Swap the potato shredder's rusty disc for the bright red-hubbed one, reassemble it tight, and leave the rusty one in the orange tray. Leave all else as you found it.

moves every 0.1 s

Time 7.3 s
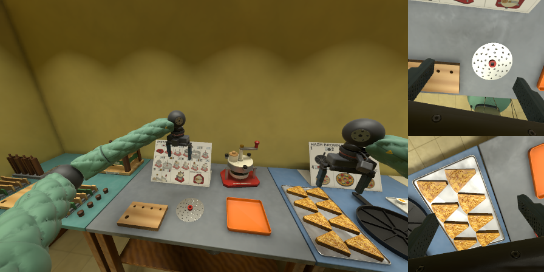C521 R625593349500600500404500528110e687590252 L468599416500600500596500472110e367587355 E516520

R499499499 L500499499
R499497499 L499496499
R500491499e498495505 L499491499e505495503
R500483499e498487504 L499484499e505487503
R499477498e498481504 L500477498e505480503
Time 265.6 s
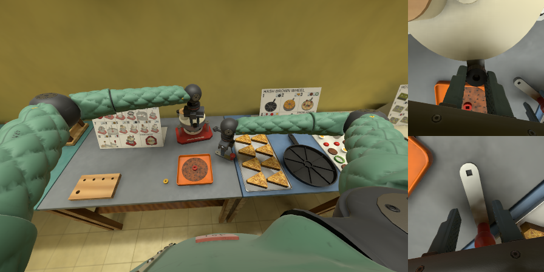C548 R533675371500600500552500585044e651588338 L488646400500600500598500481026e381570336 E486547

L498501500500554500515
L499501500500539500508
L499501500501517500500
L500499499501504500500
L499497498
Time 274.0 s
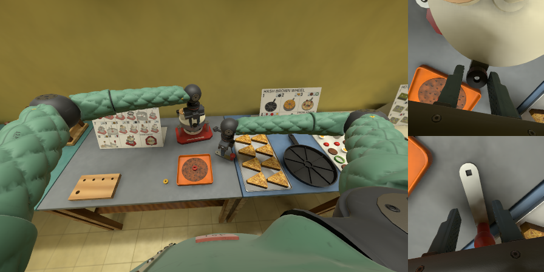C548 R533675371500600500552500585044e651588338 L488647400500600499591500542034e380572336 E486547

L500499498501446500500
L499498499500446500500
L499498499500445500500
L499498499500446500500
L500499499500446500500
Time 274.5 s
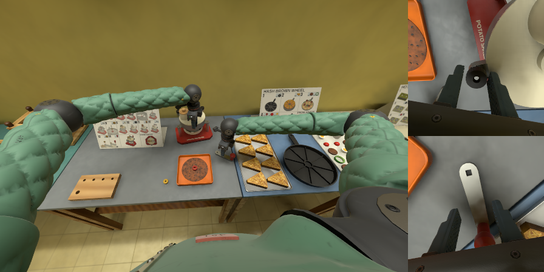C548 R533675371500600500552500585044e651588338 L488647400500600500521500598034e380576335 E486547

L499499499500446500500
L499498498500446500500
L499498498501446500500e504509500
L500499498501446500500
L500498499500446500500
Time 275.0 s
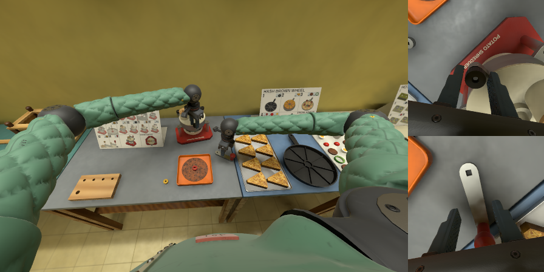C548 R533675371500600500552500585044e651588338 L488647400500600500421500561034e380581334 E486547

L499498499500446500500
L499499499500446500500
L499499499500446500500
L499498498500446500500
L500498498500446500500
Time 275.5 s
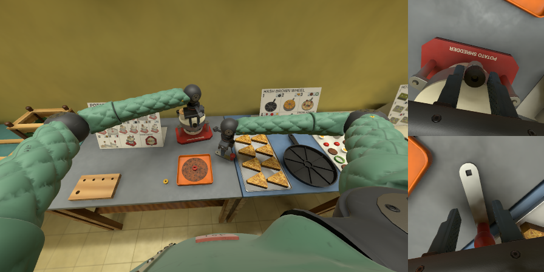C548 R533675371500600500552500585044e651588338 L488647400500600500406500466034e380587332 E486547

L500498499500445500500
L500499499500447500500
L499499498500445500500
L499498499500443501500
L499499499500453501466e507511500
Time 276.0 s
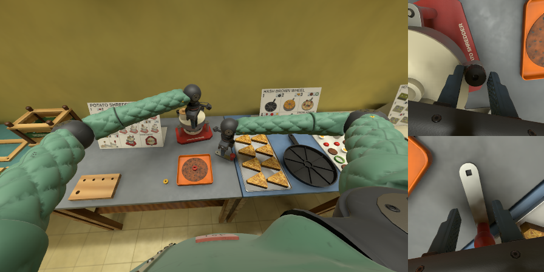C548 R533675371500600500552500585044e651588338 L488647400500600500482500402034e382595331 E486547

L500499499500477500500
hold
L500498498
hold
hold
L500498498501524500500
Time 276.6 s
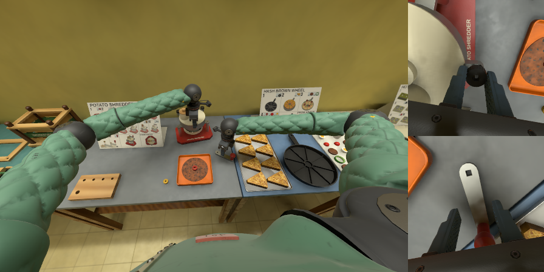C548 R533675370500600500552500585044e651588338 L488646400500600500502500400026e382595330 E486547

L500498498501547500500
L500498498500555500500
L499498498500556500500
L499498498500556500500
L499498498500555500500
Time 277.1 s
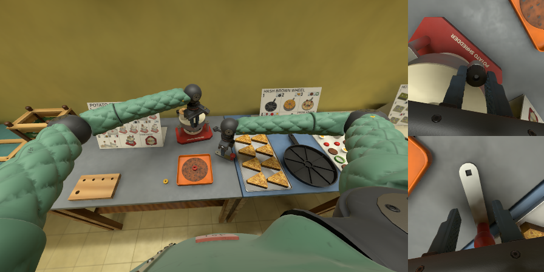C548 R533675370500600500552500585044e651588338 L488647400500600500420500440026e381588332 E486547

L499498497500556500500
L499498497500555500500
L499498497500556500500
L498498497500556500500
L498498497499555500500
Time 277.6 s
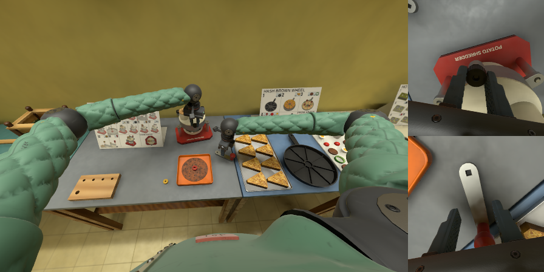C548 R533675370500600500552500585044e651588337 L488647400500600501407500537026e380582333 E486547

L498498497499556500500
L498498497500556500500
L497498497500555500500
L497498498500555500500
L497499498500556500500
